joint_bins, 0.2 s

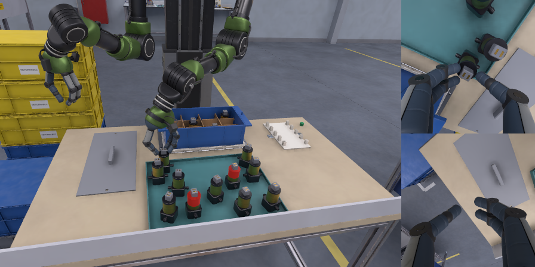R joints 31 -3 119 -42 -107 -111, 343 -461 222, 0 0 -100, 45 89 0, 21, tips 0 -20 146, 12 18 146, -12 18 146. L joints -43 18 72 18 -55 149, 468 -170 90, -1 4 -100, 38 -92 -4, 25, tips 0 22 145, 12 -21 147, -12 -20 146. Torso joints 844. Base. Camera 1145 -202 561, -83 19 -52, 19 98 5

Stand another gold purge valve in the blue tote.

128 128 128 128 128 128 44 128 128 128 128 128 128 128 128 128 128 128 128 128 128 128 37 128 125 128 128 132 128 128 131 128 128 128 128 128
